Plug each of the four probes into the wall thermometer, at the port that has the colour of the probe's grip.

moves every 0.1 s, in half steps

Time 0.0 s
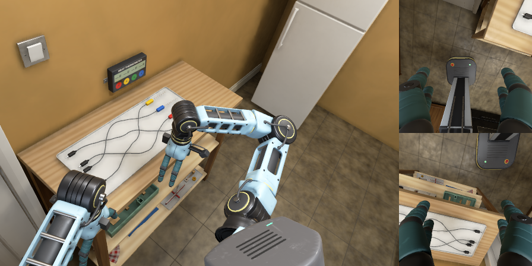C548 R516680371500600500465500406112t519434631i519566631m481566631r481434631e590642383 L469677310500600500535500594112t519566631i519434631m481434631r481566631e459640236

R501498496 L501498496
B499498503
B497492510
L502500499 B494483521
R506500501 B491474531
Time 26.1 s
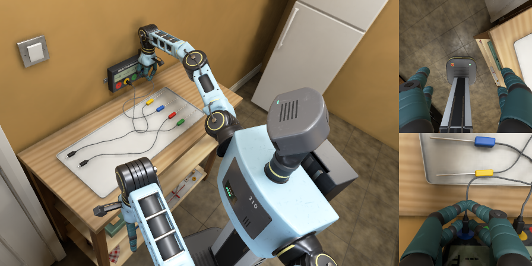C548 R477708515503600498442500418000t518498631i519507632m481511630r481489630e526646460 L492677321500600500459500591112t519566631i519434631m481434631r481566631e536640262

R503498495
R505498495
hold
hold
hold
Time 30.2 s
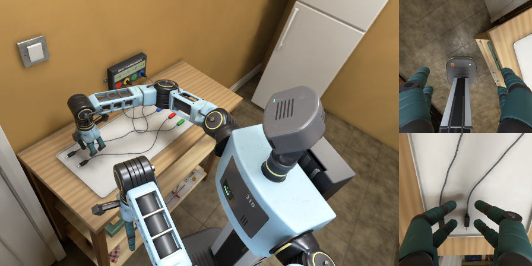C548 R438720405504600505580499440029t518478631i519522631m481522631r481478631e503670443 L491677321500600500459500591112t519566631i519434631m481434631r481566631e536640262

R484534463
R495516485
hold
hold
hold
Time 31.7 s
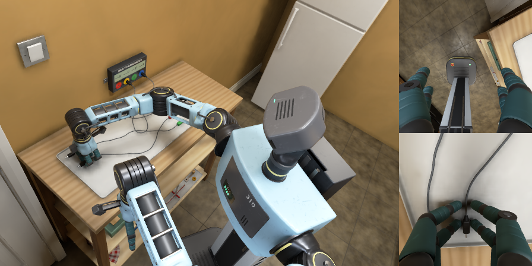C548 R437730402504600505576500435012t518487631i519516631m481516631r481485631e500676439 L491677321500600500459500591112t519566631i519434631m481434631r481566631e536640262

Rt500505500i500496500m500496500r500504500
Rt500505500i500496500r500504500
Rt500505500i500496500m500501500r500499500
Rt500505500i500496500r500499500
Rt500505500i500496500m500501500
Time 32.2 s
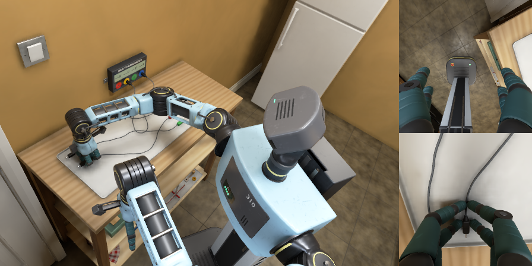C548 R437730402504600505576500435000t518495631i519510631m481515631r481487631e500676439 L491677321500600500459500591112t519566631i519434631m481434631r481566631e536640262

Rt500505500i500496500
Rt500505500i500496500
Ri500495500
Rt500502499i500498499
Rt500515491i500478488m500480491r500520491
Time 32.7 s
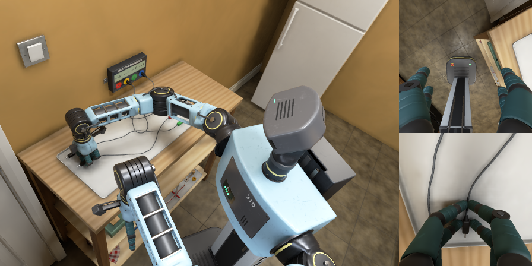C548 R437730402504600505576500435000t518497632i519510632m481515631r481487631e500676439 L491677321500600500459500591112t519566631i519434631m481434631r481566631e536640262

Rt500527480i500461471m500463476r500537475
Rt500534471i500453455m500454461r500546460
Rt500533473i500454456r500544461
Rm500456462
hold
R504490501
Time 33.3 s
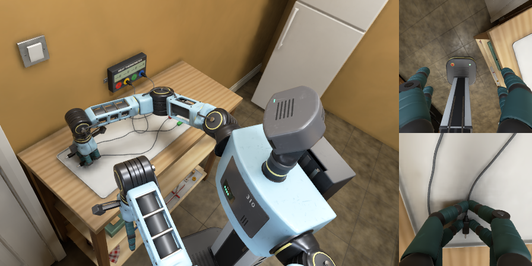C548 R437730402504600505576500435000t518500630i519509631m481512630r481490630e500676439 L491677321500600500459500591112t519566631i519434631m481434631r481566631e536640262

R507466506
R510438517500504500500
R517416533500514500500
R522410546500524502500
R526420556500534502500
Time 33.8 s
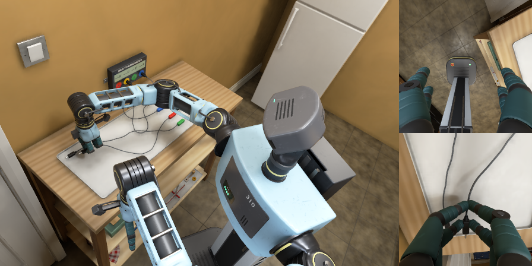C548 R439715408503600504570501428000t518500630i519509631m481512630r481490630e503670444 L491677321500600500459500591112t519566631i519434631m481434631r481566631e536640262

R528436562500540500500
R529448567498544500500
R531454569498546500500
R530458571500544500500
R532462571500544500500
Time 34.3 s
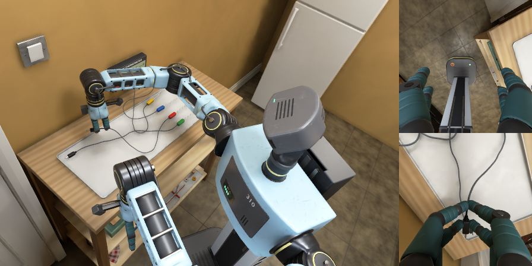C548 R445705422504600502544500410000t518500630i519509631m481512630r481490630e512658453 L491677322501600500459500591112t519566631i519434631m481434631r481566631e536640262

R534466574500544500500
R535470576500544500500
R535474578500544500500
R533478578500544500500
R535484578500544500500
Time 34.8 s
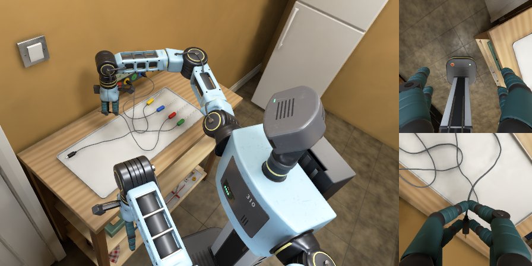C548 R452699439504600501511500401000t518500630i519509631m481512630r481490630e524643459 L491677322500600500459500591112t519566631i519434631m481434631r481566631e536640262

R535488578502544500500
R535492578501544502500
R535494578500544502500
R536498581500544500500
R536500581500544500500
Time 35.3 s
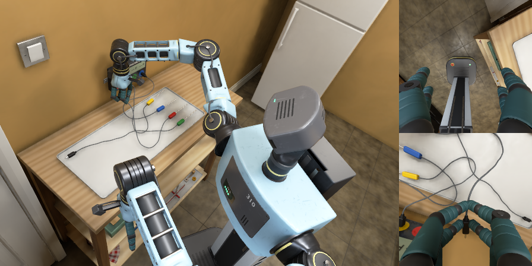C548 R460698459503600499473500404000t518500630i519509631m481512630r481490630e534633460 L491677321500600500459500591112t519566631i519434631m481434631r481566631e536640262

R534502580502544500500e526490502
R530508581502542500500
R519524585502538500500
R505540583500532500500
R489550565500520500500
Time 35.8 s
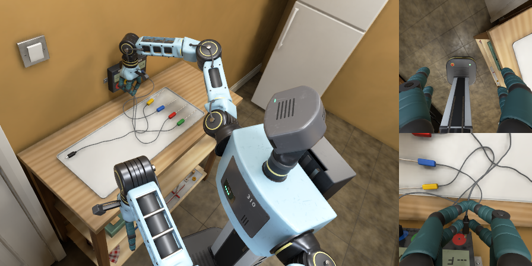C548 R464703478502600498445499416000t518500630i519509631m481512630r481490630e536633460 L491677321500600500459500591112t519566631i519434631m481434631r481566631e536640262

R481548543
R487530520
hold
R502500499
hold
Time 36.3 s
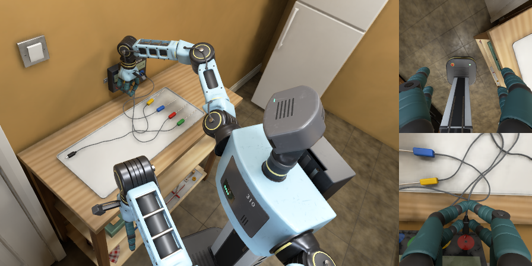C548 R461708482502600498444500417000t518500630i519509631m481512630r481490630e532637460 L491677321500600500459500591112t519566631i519434631m481434631r481566631e536640262

hold
R500500498502500500500
R498500500
R493500502
R491500504500502502500
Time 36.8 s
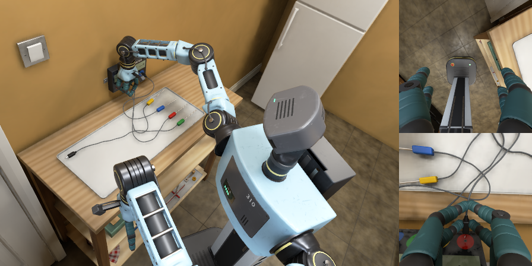C548 R460708483502600499444500417000t518500630i519509631m481512630r481490630e531638460 L491677322500600500459500591112t519566631i519434631m481434631r481566631e536640262

R490500506
R490498508
R490498508
R490498508
R487500509
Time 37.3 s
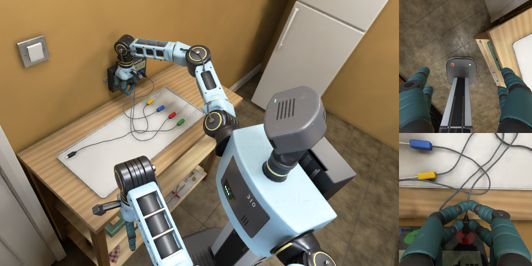C548 R458708484502600498443500418000t518500630i519509631m481512630r481490630e528640460 L491677321500600500459500591112t519566631i519434631m481434631r481566631e536640262

R485502513
R485504513
R485504513
R482506514
hold
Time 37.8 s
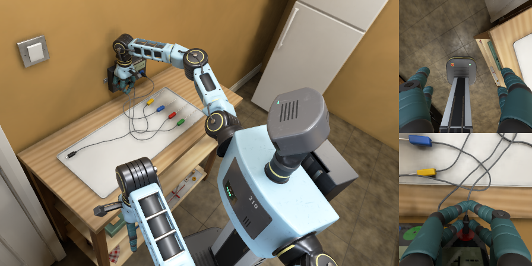C548 R456708486502600498443500418000t518500630i519509631m481512630r481490630e525644459 L492677321500600500459500591112t519566631i519434631m481434631r481566631e536640262

hold
R490508508
hold
hold
hold
R495502503
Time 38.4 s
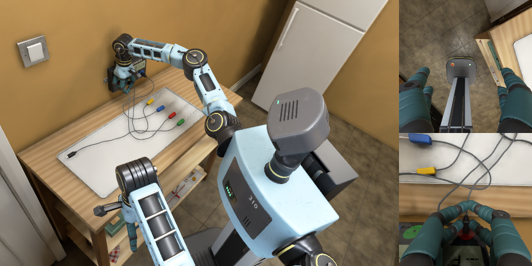C548 R456708486502600498443500418000t518500630i519509631m481512630r481490630e524644459 L492677321500600500459500591112t519566631i519434631m481434631r481566631e536640262

R503498497
R503498497
R503498497
hold
hold
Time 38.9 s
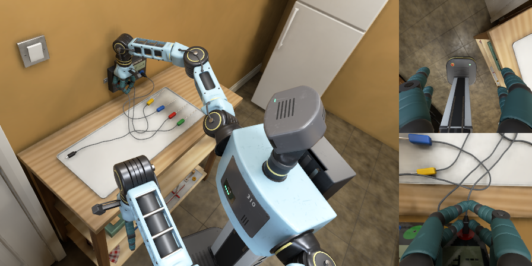C548 R456708486502600498443500418000t518500630i519509631m481512630r481490630e526642460 L491677322500600500459500591112t519566631i519434631m481434631r481566631e536640262

hold
Rt501531475i500455457m500457463r500543462
Rt501521484i500464472m500466476r500534475
Rt501498497i500489492m500488494r500511494
Rt500480501i500511500m500508501r500491501
Rt500480501i500514500m500511501r500488501
Rm500512501r500488501
